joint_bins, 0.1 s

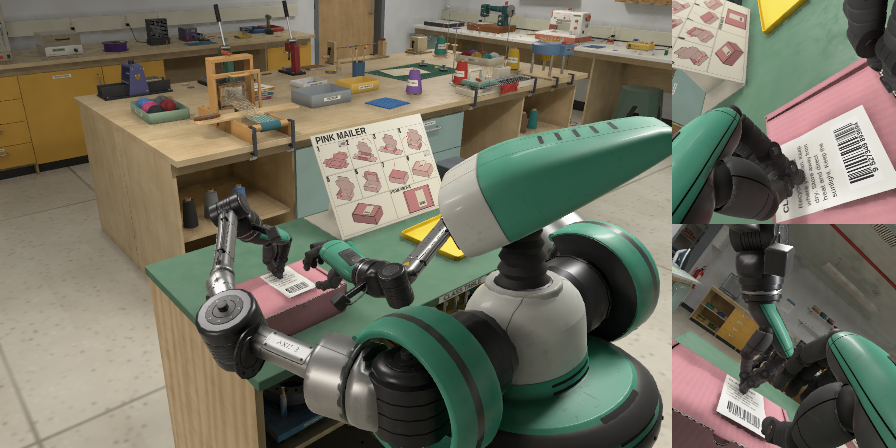R joints 112 23 -107 127 13 -99 108, 510 20 138, 70 0 -72, 72 1 70, 27, tips 15 26 125, 22 68 125, 4 68 125, -13 68 121, -27 70 109. L joints 93 21 -70 58 102 -70 -48, 644 23 85, 6 -5 -100, -19 98 -6, 0, tips 13 -46 121, 24 -45 124, 3 -50 124, -12 -51 122, -27 -53 109. Torso joints 194. Base. Camera -304 639 734, 70 -58 -43, -64 -77 0

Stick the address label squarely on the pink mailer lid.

128 128 128 128 128 128 128 73 128 128 128 128 128 128 128 128 128 128 128 128 128 128 128 128 128 128 128 128 128 128 0 128 128 128 128 128 129 128 128 128 128 128 128 128 128 128 128 128 128 128
